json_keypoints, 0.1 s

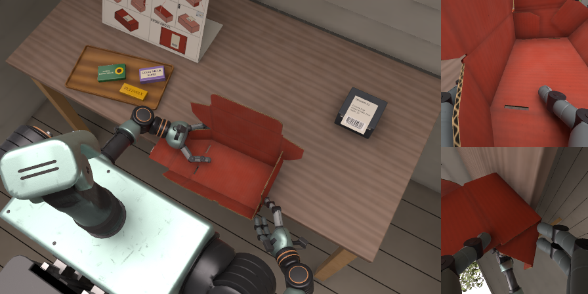R 324 -163 841, 57 72 -40, -54 -3 -84, 61, tips 0 -40 146, 12 38 147, -12 38 147. L 434 92 800, 25 -89 -37, -97 -21 -14, 66, tips 0 40 145, 12 -43 147, -12 -41 147. Base. Camera 15 -281 2030, 32 26 -91, 52 -85 -6
{"right": {"points": [255.8, -249.1, 889.1, 346.2, -161.4, 875.4, 302.2, -164.2, 807.4], "thumb": [0.0, -40.5, 145.5], "index": [11.5, 37.7, 146.5], "middle": [-11.5, 37.6, 146.7]}, "left": {"points": [403.8, 199.6, 844.3, 392.5, 83.2, 793.6, 475.3, 101.3, 806.0], "thumb": [0.0, 40.5, 144.8], "index": [11.5, -43.4, 146.8], "middle": [-11.5, -41.2, 146.9]}, "base": [0.0, 0.0, 0.000]}

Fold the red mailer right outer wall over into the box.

{"right": {"points": [265.6, -235.2, 894.0, 355.2, -147.2, 877.8, 311.7, -152.4, 809.9], "thumb": [0.0, -40.4, 145.6], "index": [11.5, 38.0, 146.6], "middle": [-11.5, 37.9, 146.8]}, "left": {"points": [400.3, 200.0, 834.9, 390.4, 85.3, 780.6, 472.4, 102.7, 795.6], "thumb": [0.0, 42.0, 146.0], "index": [11.5, -39.7, 146.8], "middle": [-11.5, -39.7, 146.9]}}
